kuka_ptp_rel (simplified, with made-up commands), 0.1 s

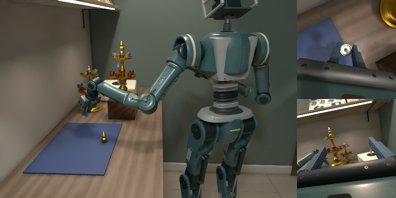R joints 2 24 -53 133 -18 -3 -146, 305 74 306, 46 80 38, 87 -50 1, 110. L joints -20 39 56 87 -133 77 -15, 275 701 77, 44 24 -87, 48 -88 0, 28. Torso joints 496. Base. Camera -1060 800 577, 90 -32 -31, -33 -94 0

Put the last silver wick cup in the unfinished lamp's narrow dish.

L: PTP_REL {A1 1.71, A2 2.60, A3 -1.38, A4 -0.36, A5 0.21, A6 1.53, A7 1.97}
L: GRIP(21.6)
